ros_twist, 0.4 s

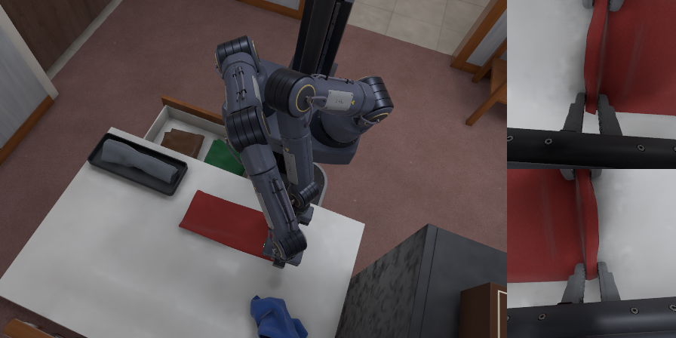R 489 113 814, -7 -6 -100, -7 100 -6, 17. L 371 106 814, 7 -4 -100, 7 -100 5, 17. Base. Camera 804 98 1940, -45 -13 -88, -36 93 5

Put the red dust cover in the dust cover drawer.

right_twist: {linear: {x: 0.001, y: -0.009, z: -0.003}, angular: {x: 0.01, y: 0.00, z: 0.00}}
right_gripper: {position: 0.007}
left_twist: {linear: {x: 0.000, y: -0.007, z: 0.001}, angular: {x: -0.01, y: 0.00, z: 0.00}}
left_gripper: {position: 0.007}
cmd_vel: {linear: {x: 0.000, y: 0.000}, angular: {z: 0.000}}
